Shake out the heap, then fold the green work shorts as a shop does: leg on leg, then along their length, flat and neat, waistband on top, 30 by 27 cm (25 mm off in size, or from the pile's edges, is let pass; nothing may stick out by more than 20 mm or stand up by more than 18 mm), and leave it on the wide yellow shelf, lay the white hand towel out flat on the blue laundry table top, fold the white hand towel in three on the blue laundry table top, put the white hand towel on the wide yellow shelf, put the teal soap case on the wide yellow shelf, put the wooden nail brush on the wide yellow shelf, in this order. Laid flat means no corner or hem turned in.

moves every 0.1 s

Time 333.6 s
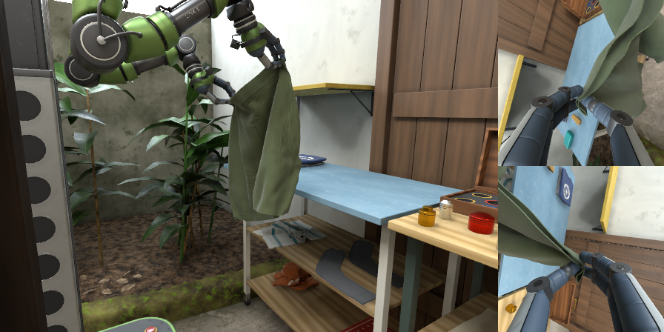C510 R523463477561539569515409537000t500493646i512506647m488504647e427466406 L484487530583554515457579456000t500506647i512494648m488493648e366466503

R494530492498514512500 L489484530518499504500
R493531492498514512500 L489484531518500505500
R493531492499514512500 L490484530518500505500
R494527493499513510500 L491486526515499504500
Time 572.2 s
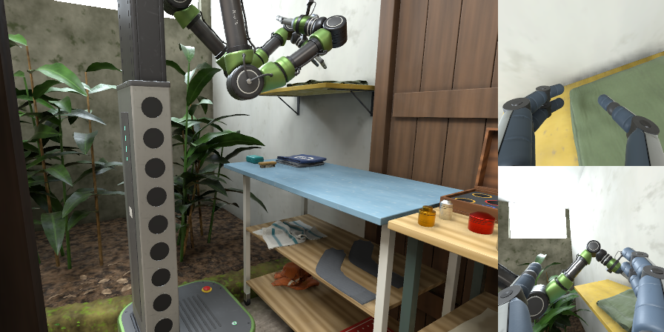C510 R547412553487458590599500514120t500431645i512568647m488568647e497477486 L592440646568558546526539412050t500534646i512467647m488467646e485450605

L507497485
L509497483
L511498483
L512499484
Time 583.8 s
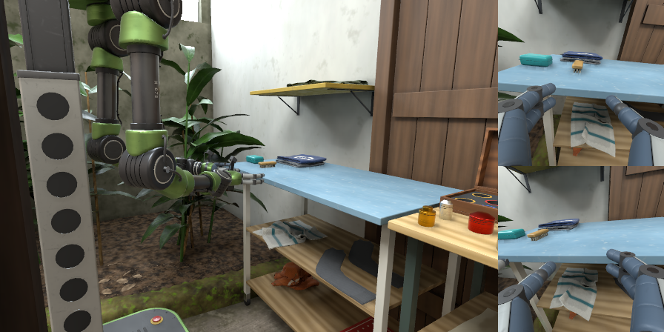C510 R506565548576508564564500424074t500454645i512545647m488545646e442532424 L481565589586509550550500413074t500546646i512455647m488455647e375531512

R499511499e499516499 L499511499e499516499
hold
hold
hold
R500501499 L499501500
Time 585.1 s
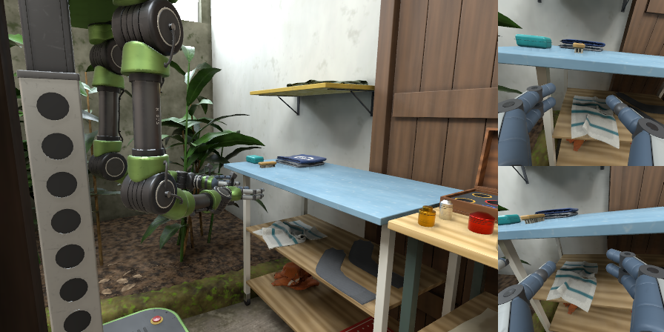C510 R506581548576508564564500424074t500454645i512545647m488545646e442547424 L481581589586509550550500413074t500546646i512455647m488455647e375546512

R500526500e500525500 L500526500e500526500
R500525499e500526500 L500524500e500526500
R499526499e500526500 L499525499e500526500
R499525499e500526499 L499524499e499526499
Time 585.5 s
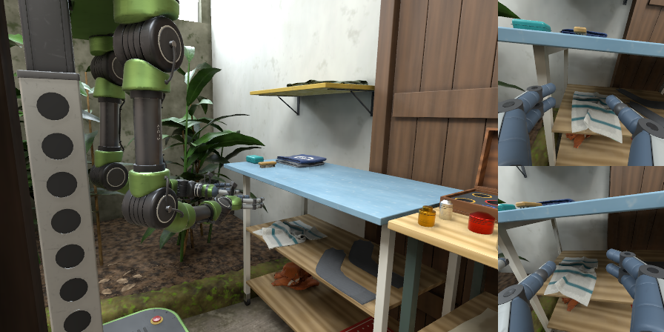C510 R506589548576508564564500424074t500454645i512545647m488545646e442556424 L481589589586509550550500413074t500546646i512455647m488455647e375555512

R499525499e500526500 L499525499e500526499
R500525499e500526500 L500525499e500526500
R500525499e500526500 L500525499e500526500
R500525500e500526500 L500525500e500526500
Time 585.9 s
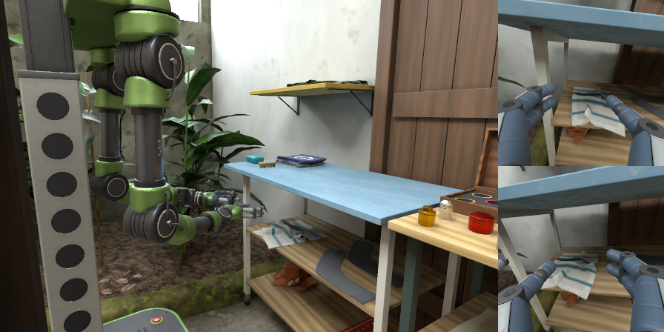C510 R506599548576508564564500424074t500454645i512545647m488545646e442565424 L481599589586509550550500413074t500546646i512455647m488455647e375565512

R499525500e500526500 L499525500e500526500
R499526500e500526500 L499526500e500526500
R499526499e500526500 L499525499e500526500
R499525499e500526500 L500524499e499526500
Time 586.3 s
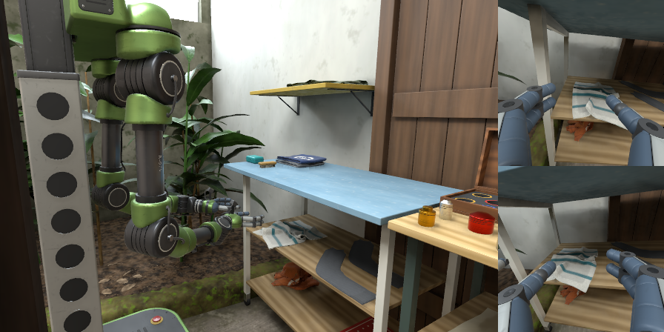C510 R506607548576508564564500424074t500454645i512545647m488545646e442574424 L481607589586509550550500413074t500546646i512455647m488455647e375574512

R500524499e500526500 L500524499e500526500
R500524499e500526500 L500525499e500526500
R500525499e500526500 L499526499e500526500
R499525500e500526500 L499525500e500526500
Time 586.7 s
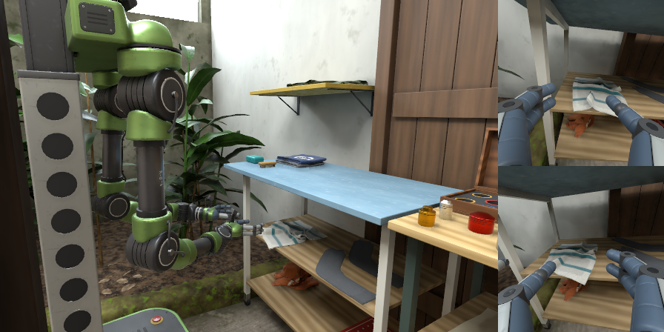C510 R506617548576508564564500424074t500454645i512545647m488545646e442583424 L481617589586509550550500413074t500546646i512455647m488455647e375583512

R499524500e500526500 L499524500e500526499
R499520500e499526499 L500520500e499526499
R500515499e499521498 L500515499e499521498
R500509499e499513499 L500508499e499513499
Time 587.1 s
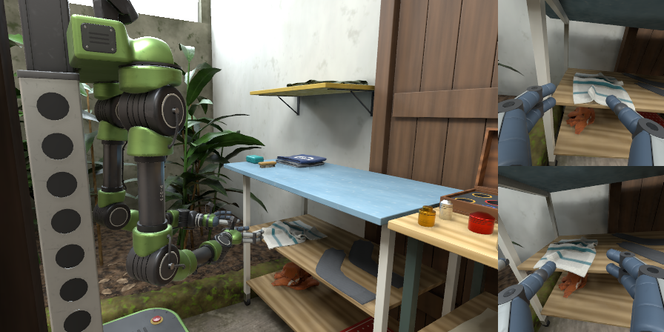C510 R506624548576508564564500424074t500454645i512545647m488545646e442592424 L481624589586509550550500413074t500546646i512455647m488455647e375592511

L499503499
hold
hold
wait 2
R500501501497500497500t500509500i500492500m500491500 L501502500503500501500t500492500i500508500m500508500
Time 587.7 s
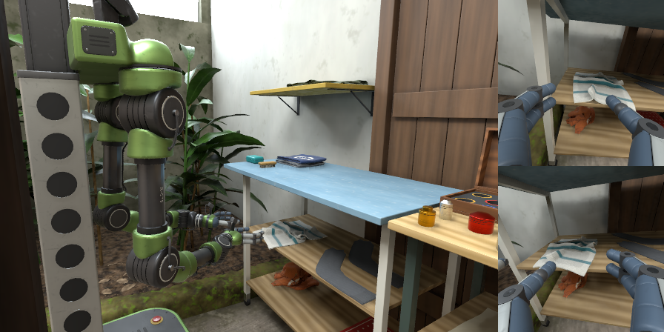C510 R506625548576508564564500424074t500454645i512545647m488545646e442594423 L481625589586509550550500413074t500546646i512455647m488455647e375593511

R500504502494500494500t500512500i500488500m500488500 L502504501507501503500t500488500i500512500m500512500
R500508503490499491500 L503508501513501505500t500499500i500501500m500501500
R501510504488499488500t500507499i500495499m500495499 L504510502517502506500t500492499i500506500m500506500
R501511505486499486500t500502500i500497500m500498500 L505512502519503507500t500496500
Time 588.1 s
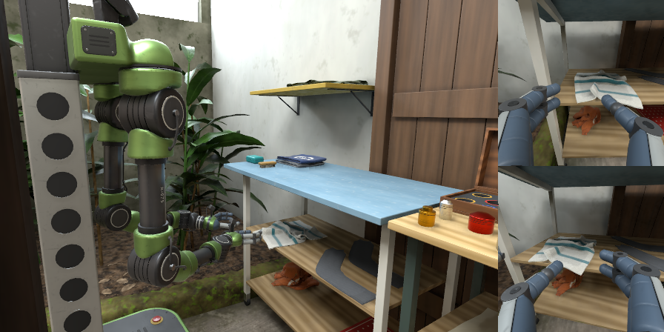C510 R506627549576508564564489424053t500464645i512535647m488535646e442594425 L482627590586507550549511414060t500539646i512462647m488462647e376593512

R502512505485499485500t500507499i500495499m500495500 L506512503520503508500t500491499i500507499m500507499
R502512505485499485500t500513498i500490499m500490499 L506512502520502508500t500483497i500514498m500514498
R502512505485499485500t500499500i500499500m500500501 L505511502520502508500t500497500i500502500m500502500
R502511505485499485500t500495501 L505511503520502508500t500504501
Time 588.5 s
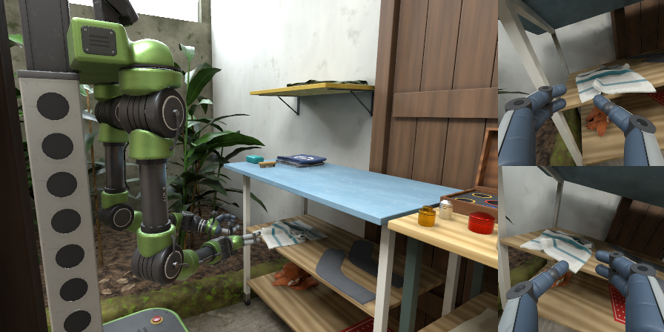C510 R507631551577505564560462430037t500474644i512528646m488528646e444594428 L485631591588502548544539419036t500525644i512472646m488472646e377594515

R502511504485499485500i500505501m500505501 L505511503519503508500i500495501m500495501
R502511504484499485500 L505511503519503508500
R502511504484499485500 L505510502520503508500
R503510504485499484500 L505510502520502508500
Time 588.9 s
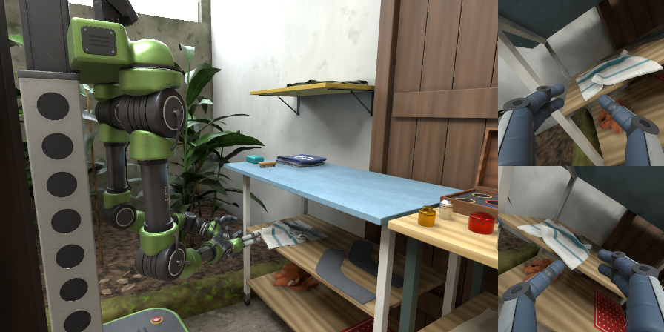C510 R508635553577503564552439440050t500466646i512533647m488533647e445594431 L486635592589500545536561429049t500534646i512468647m488468647e379594517

R503510504485499484500 L505509502520502508500
R502509504485499485500 L505510502519502508500
R502508504485499485500 L505509503520502508500
R502508504485499485500 L505508503520503508500
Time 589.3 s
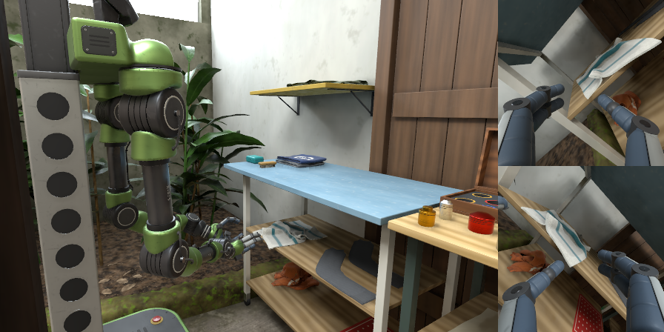C510 R508638554576501565541423452050t500466646i512533647m488533647e446594434 L488638593590498543529577443049t500534646i512468647m488468647e380594519

R503508503484499485500 L505508503520503508500
R503507503484499485500 L504508502519502508500
R503506503485499485500 L504507502520502508500
R503507503485499485500 L504506502520502508500
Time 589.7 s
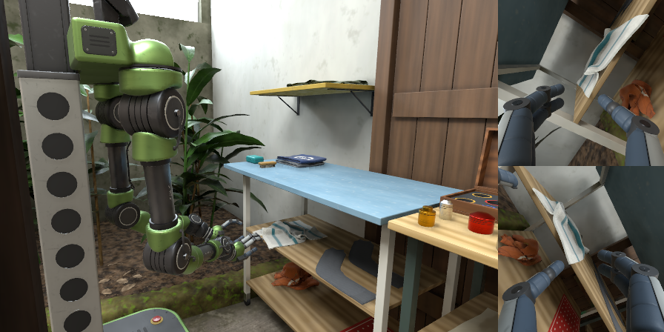C510 R510642556575499566524407471050t500466646i512533647m488533647e447594438 L490642594592496539518592466049t500534646i512468647m488468647e381594520

R503506503485499485500 L505506503520502508500
R503506503485499485500 L504506503519502508500
R504506502486499485500 L505506503519503507500
R507509504488500487500 L509508505517502506500
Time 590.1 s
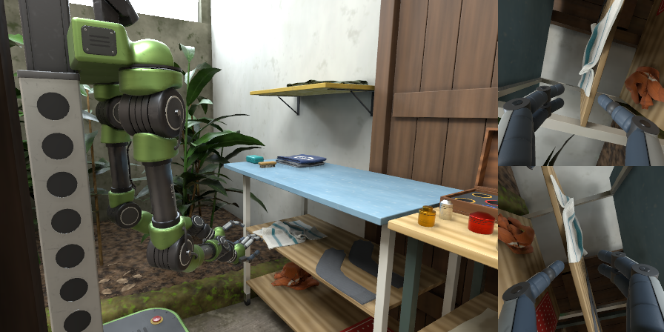C510 R511644557574497567509401487050t500466646i512533647m488533647e448593442 L492644595593496535509599486049t500534646i512468647m488468647e382594521

R512513507490500490500 L514513508513502505500
R520517512 L522516513
R528518516497500498500 L529518517503500502500
R534514519 L535514520
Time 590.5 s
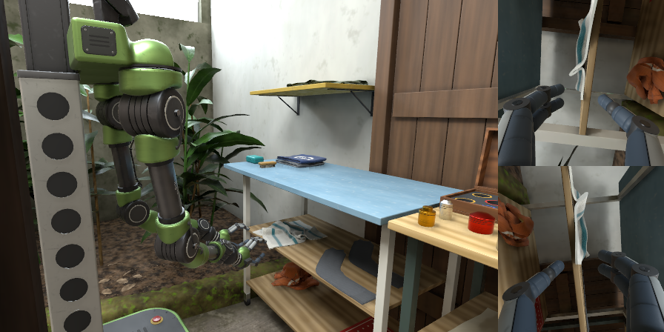C510 R517649561573496568497400497050t500466646i512533647m488533647e452591451 L499649599594496533504600501049t500534646i512468647m488467647e390593528

R535509520 L537509521
R531504518 L533504519
R524502513 L525501515
R514500508 L515500508
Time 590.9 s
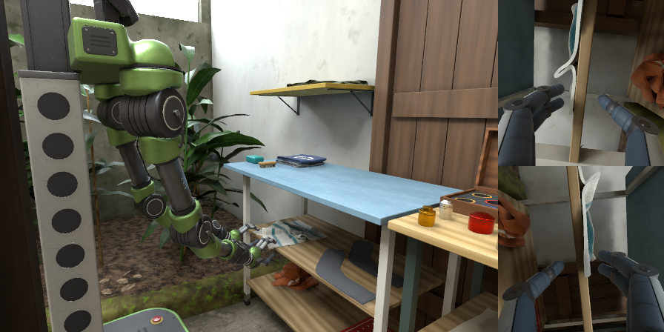C510 R527652567573496568497400498050t500466646i512533647m488533647e459587464 L510652605594496533504600501049t500534646i512468647m488467647e402590539

hold
hold
hold
hold
R500500499
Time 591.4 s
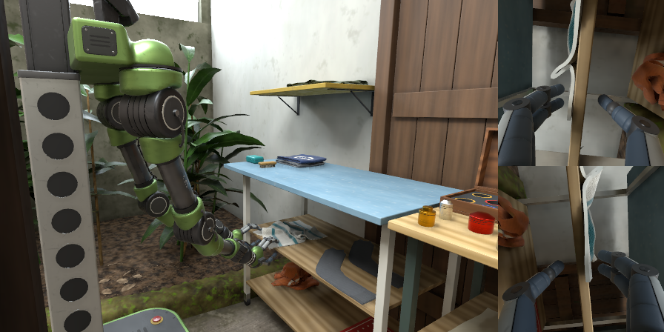C510 R530652568573497568498400498050t500466646i512533647m488533647e460586466 L512652607594497533503600501049t500534646i512468647m488467647e404590540

L499500500
R500501499
R500501500 L499501500
R500501500 L500501499
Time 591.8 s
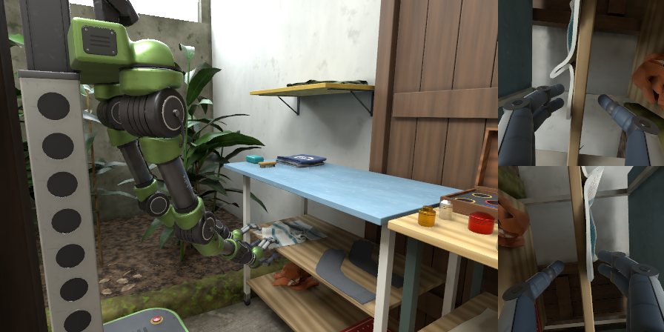C510 R530653568573497568498400498050t500466646i512533647m488533647e461585466 L512653607594497533503600501049t500534646i512468647m488467647e404590541

R500501500 L500501499
R499501499 L500501499
R499501499
R500501499 L500501500
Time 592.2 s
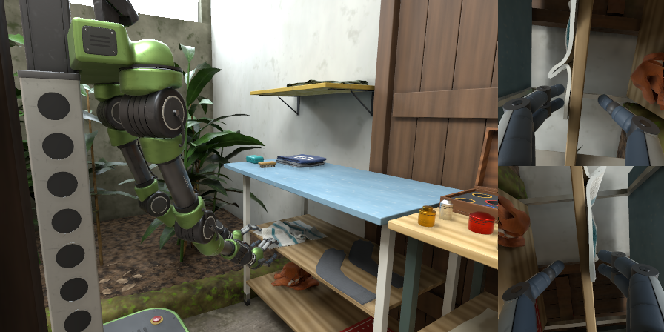C510 R530653568573497568498400498050t500466646i512533647m488533647e461585467 L512653607594497533503600501049t500534646i512468647m488467647e405589541

R500501499 L500501499
R500501499 L500501499
R500502499 L499501499
L499501500
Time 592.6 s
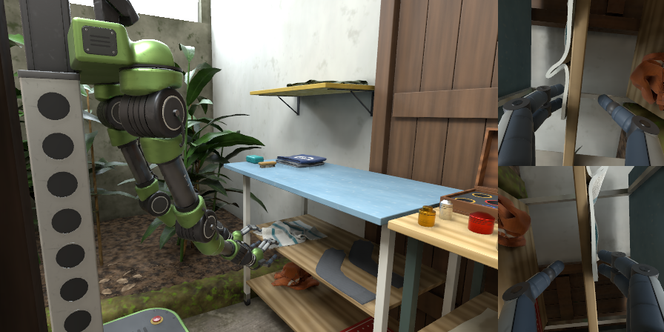C510 R530654568573497568498400498050t500466646i512533647m488533647e461585468 L512654607594497533503600501049t500534646i512468647m488467647e405589541

R500501500 L499501500
L500501500
R499501500 L500501499
R499501499 L500501499
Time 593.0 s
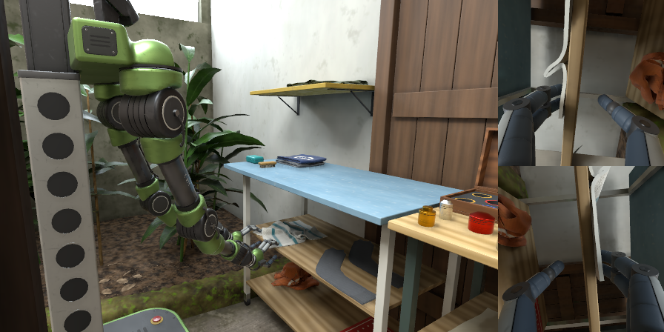C510 R530655568573497568498400498050t500466646i512533647m488533647e462584469 L512655607594497533503600501049t500534646i512467647m488467647e406589542

R500501499 L500501499
R500501499500499499500 L500501499
R500501499 L500501499
R500502499 L499501499
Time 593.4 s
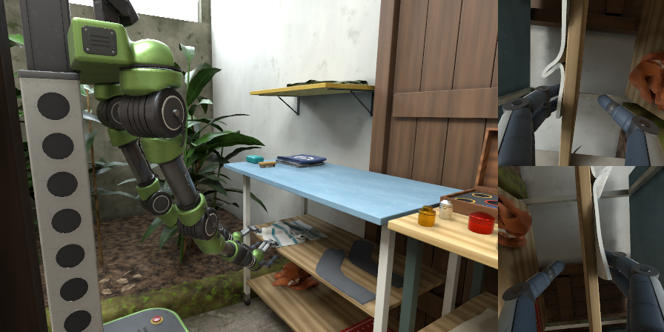C510 R530655568573496568497400498050t500466646i512534647m488533647e462583470 L512655607594497533503600501050t500534646i512467647m488467647e406589542

L499501500
R500502499i500498499m500499499 L499502500
R500499499m500498499 L500499499
Rm500497499 L500498499i500502500m500502500
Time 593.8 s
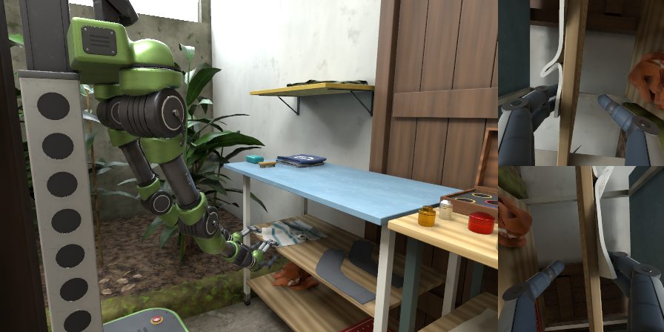C510 R530656568573496569497400498052t500466646i512535647m488535647e463583471 L512656607594497533503600501052t500534646i512465647m488465647e407588543

Ri500496499 Li500503500m500503500
Rm500497500
R499499499i500496500m500496500 Li500503500
hold
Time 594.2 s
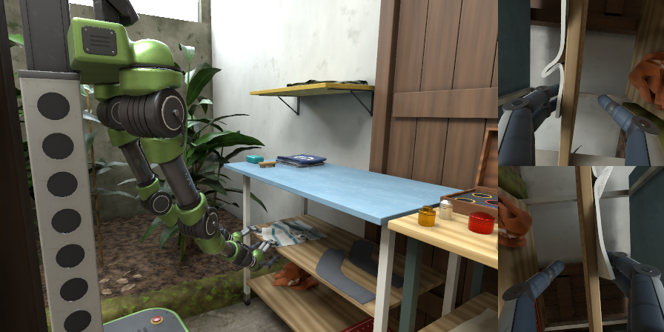C510 R530656568573496569497400498051t500466646i512534646m488534647e463583470 L512656607594497533503600501051t500534646i512466647m488466647e406589542

Ri500496500 Li500503499m500503499
R498500498 L497500498
R497500497 L494500497501501500500
R496500497 L492500495
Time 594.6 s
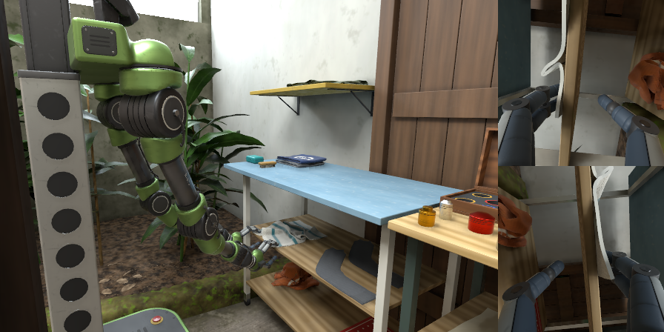C510 R530656568573496569497400498051t500466646i512534647m488534647e462584470 L511656606594496533503600501050t500534646i512466647m488467646e406589542

R495500497500500501500i500496499 L491500494
R495500497m500496499 L491501494
R495501496i500495499 L491501494
R495501496 L491501494m500503500
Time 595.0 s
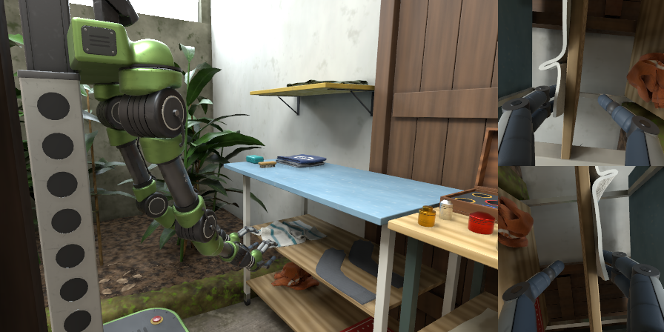C510 R528656567573497568498400498050t500466646i512534647m488534647e461585468 L509656605595496532503600502051t500534646i512466646m488467646e403590540

R495501496 L491501494i500504500
R494501496 L492500494
R494500495 L492500494
R493498495m500494500 L492498494
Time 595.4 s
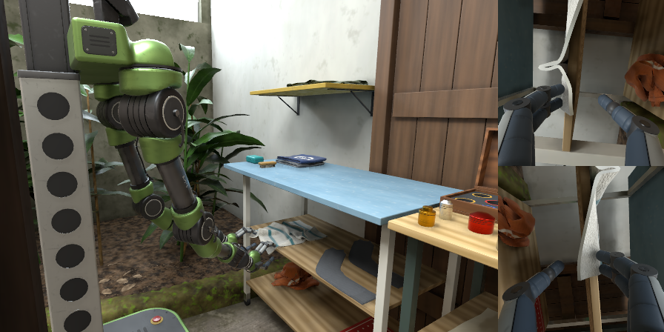C510 R526656566573497569498400498048t500466646i512530646m488533646e460586466 L506656603595496532503600502049t500534646i512468647m488467647e400591537

R493496495i500501501m500495500 L492497495
R493494496i500503501 L493495495i500499500m500503500
R494494496m500501500 L493495496i500498500m500499500
R495496497i500502500m500503500 L495495497
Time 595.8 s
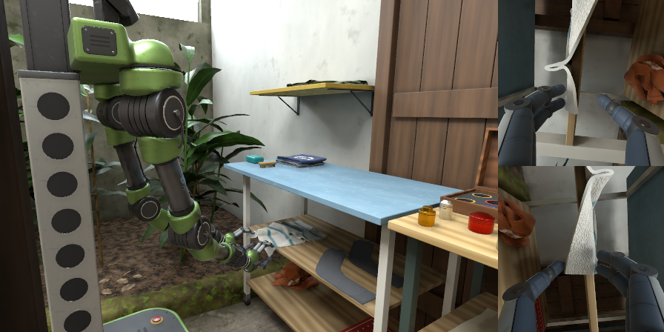C510 R524655565573497569498400498048t500466646i512532647m488530646e457588462 L503655601595496532503600502048t500534646i512469647m488469646e397592534

Li500498500
Ri500501500
Lm500499500
Rm500501500
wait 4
R500500500501501500500t500493500i500508500m500508500
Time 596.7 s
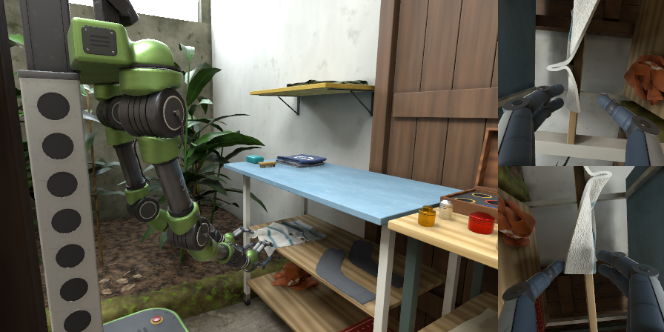C510 R524655565573497569498400498049t500466646i512533647m488533646e457588461 L503655601595496532503600502050t500534646i512467646m488467646e396592534

R499501500t500487500i500513500m500513500
R499501500
R500501500m500508500
R501501500
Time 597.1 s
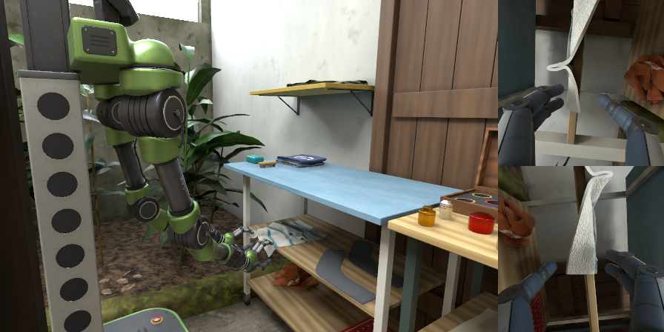C510 R524655565573496568498400497073t500454646i512544647m488544646e457588462 L503655601595496532503600502050t500534646i512467646m488467646e396592534

R501501500
R503500501i500501500
R504500502
R507499504
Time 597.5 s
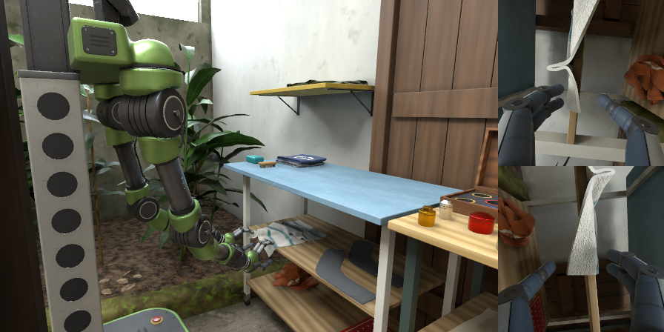C510 R525656565573496568498400497075t500453646i512545647m488546646e458587464 L503655601595496532503600502050t500534646i512467646m488467646e396592534

R508499504
R509499505
R507500504
R505499502
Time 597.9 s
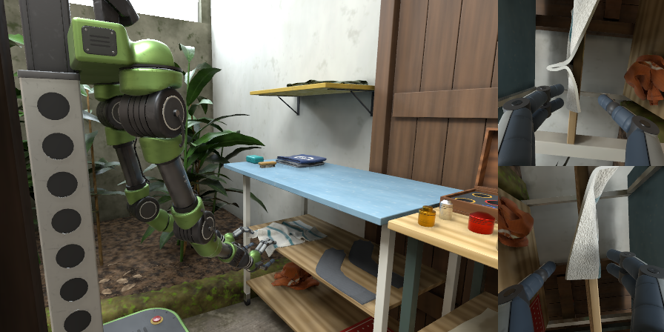C510 R527656567573496568498400497075t500453646i512546647m488546646e460585467 L503655601595496532503600502050t500534646i512467646m488467646e396592534

hold
hold
hold
R499497499500500499500t500504500i500496500m500496500
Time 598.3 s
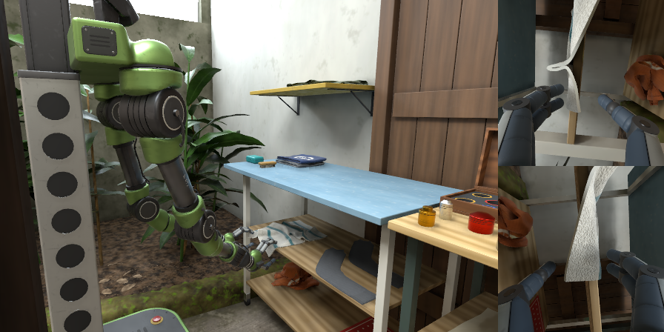C510 R528656567573496568498400497075t500453646i512546647m488546646e461585468 L503655601595496532503600502050t500534646i512467646m488467646e396592534

R499494500t500512500i500488500m500488500
R498491500m500488500
R498489499t500511500i500489500m500489500
R498489498t500507499i500495499m500495499
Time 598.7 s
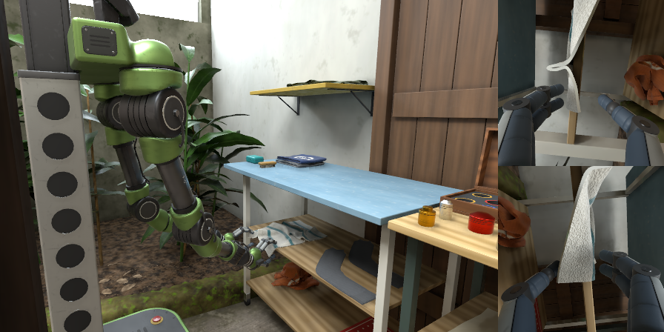C510 R528653567573496568497400497053t500464646i512535647m488535647e459586465 L503655601595496532503600502050t500534646i512467646m488467646e396592534

R497489497t500503500i500497500m500497500
R495490497t500506499i500495499m500495499
R493491496t500512497i500490498m500490498
R492492495t500502500i500498500m500498500
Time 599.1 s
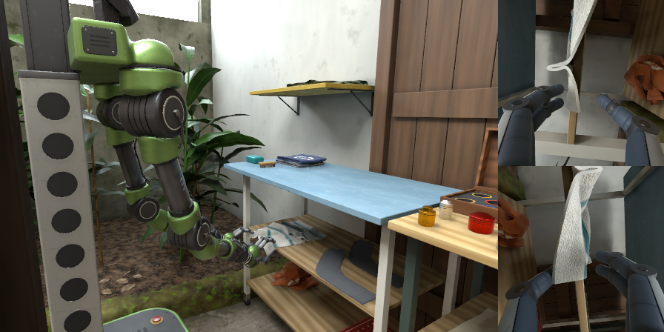C510 R526650566573496568497400497035t500474644i512527645m488527645e457588461 L503655601595496532503600502050t500534646i512467646m488467646e396592534

R492493495500499500500t500496501i500502501m500502501
R492495494
R493496495
R495498496
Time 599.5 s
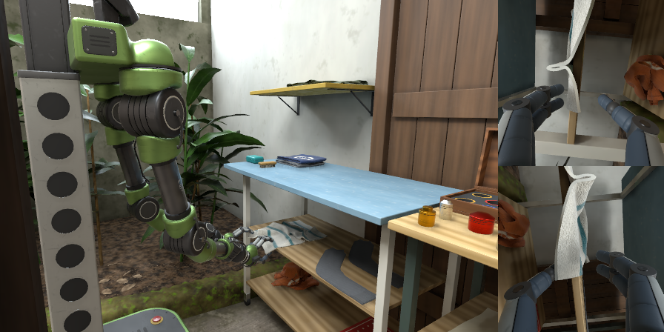C510 R523648565573496569497400498045t500468645i512530647m488530646e455590456 L503655601595496532503600502050t500534646i512467646m488467646e396592534

R497498498
R499499499
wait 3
Rt500504500i500496500m500496500 L500498500t500495500i500504500m500504500
R499500499t500505500i500495500m500495500 L500497500i500505500m500505500
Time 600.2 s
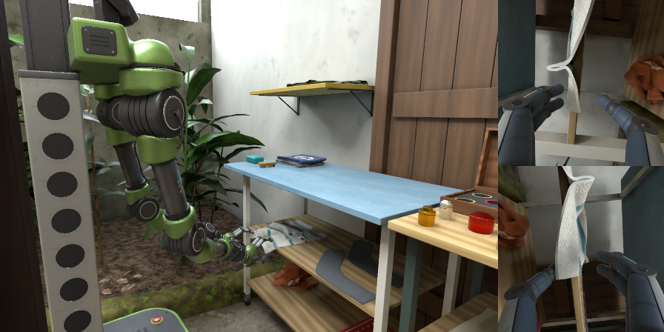C510 R523648565573496569497400497044t500469645i512530647m488530646e455590456 L503654601595496532503600502049t500534646i512468646m488468646e396592534

R499500499500501500500t500505500i500495500 L500496500t500495500
Rt500505500i500495500m500495500 L499496499t500494500i500505500m500505500
R499500499t500505500i500495500m500495500 L499495499t500494500i500505500m500505500
Rt500505500i500495500m500495500 L500495500t500494500i500505500m500505500
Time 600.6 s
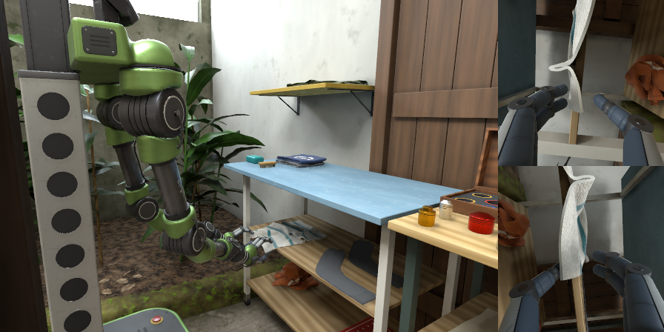C510 R523648564573496568497400498032t500475645i512524647m488524646e455590456 L503653601595496532503600502036t500526646i512474646m488474646e395592533

R499500499t500505500i500495500m500495500 L500495500t500494500i500505500m500505500
R499500499t500505500i500495500m500495500 L500496500t500494500i500505500m500505500
R499500499t500505500i500495500m500495500 L499496499t500494500i500505500m500505500
R499500499t500505500i500495500m500495500 L499496499t500494500i500505500m500505500
